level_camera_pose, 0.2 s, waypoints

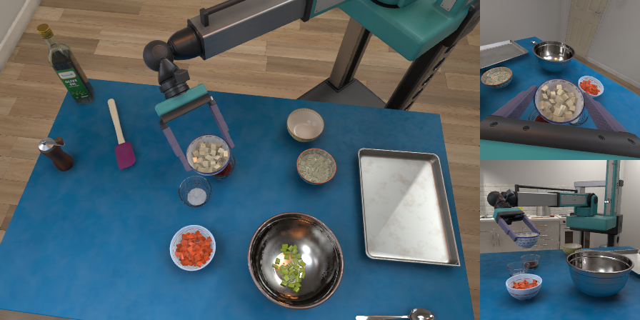R -75 781 422, 44 55 -71, -85 0 -53, 113. Camera 1826, 0 89 46, 100 0 0
R481695355544555429415500447113

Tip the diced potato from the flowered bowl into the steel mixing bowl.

R494691334544555429415500447103
